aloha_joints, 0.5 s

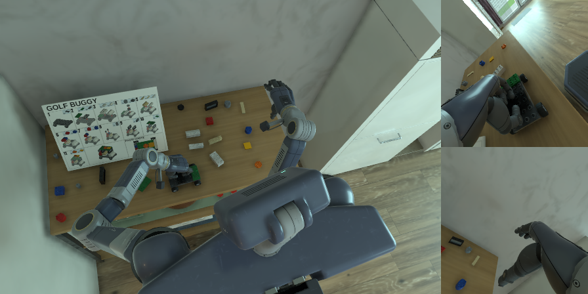R joints -15 28 38 123 3 -81 -23, 520 -300 332, 49 -10 -87, 86 -9 50, 96, tips 15 -12 123, 21 106 124, 4 106 125, -13 107 122, -28 104 102. L joints 40 55 -95 73 92 -57 -68, 456 71 37, 0 0 -100, 4 100 0, 8, tips 18 -31 106, 18 -63 107, 7 -44 65, -10 -42 58, -22 -40 53. Torso joints 619. Base. Camera -48 186 1268, 42 -23 -88, -34 -94 9
[0.691, 0.953, -1.664, 1.267, 1.610, -0.994, -1.192, 0.08, 0.018, -0.031, 0.106, 0.018, -0.063, 0.107, 0.007, -0.044, 0.065, -0.010, -0.042, 0.058, -0.022, -0.040, 0.053, -0.268, 0.493, 0.657, 2.150, 0.048, -1.422, -0.400, 1.00, 0.015, -0.012, 0.123, 0.021, 0.106, 0.124, 0.004, 0.106, 0.125, -0.013, 0.107, 0.122, -0.028, 0.104, 0.102, 0.619, 0.000, 0.000, 0.000]

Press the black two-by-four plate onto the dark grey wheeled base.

[0.674, 0.936, -1.679, 1.218, 1.623, -0.970, -1.232, 0.00, 0.018, -0.035, 0.105, 0.019, -0.058, 0.106, 0.007, -0.044, 0.065, -0.011, -0.042, 0.059, -0.021, -0.040, 0.054, -0.267, 0.500, 0.654, 2.143, 0.043, -1.422, -0.400, 1.00, 0.015, -0.012, 0.123, 0.021, 0.106, 0.124, 0.004, 0.106, 0.125, -0.013, 0.107, 0.122, -0.028, 0.104, 0.102, 0.618, 0.000, 0.000, 0.000]
